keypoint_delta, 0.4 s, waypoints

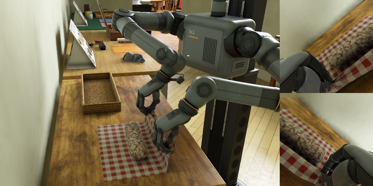R 41 502 974, 2 100 2, -98 2 -20, 0, tips 18 45 120, 25 60 124, 6 58 123, -13 56 121. L 89 502 739, 3 100 1, 98 -3 20, 0, tips 17 -46 120, 24 -54 123, 6 -57 124, -13 -53 121. Base. Camera 578, 0 40 92, 100 -1 0

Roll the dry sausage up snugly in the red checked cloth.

R421484484540492509541499510t501511495i499490497m500495498r500500500 L422485486540491509540498509t502487494i499509496m500506498r500500500 B500500500
